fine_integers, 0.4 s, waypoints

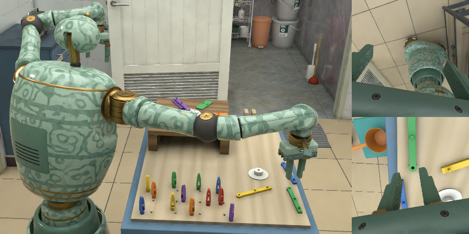R 277 -803 82, 1 0 -100, -72 70 0, 28. L 528 259 217, -10 0 -99, 0 -100 0, 110. Base. Camera -907 -1097 864, 76 48 -44, 54 -84 1
27701,-80287,8225,-12211,28819,-1,2778,52842,25854,21682,-31356,-14,1615,11000,0,0,0

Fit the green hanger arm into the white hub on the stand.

23438,-82267,5417,-8994,29953,11,2778,52846,25847,21678,-31352,-13,1619,11000,10,-3,3
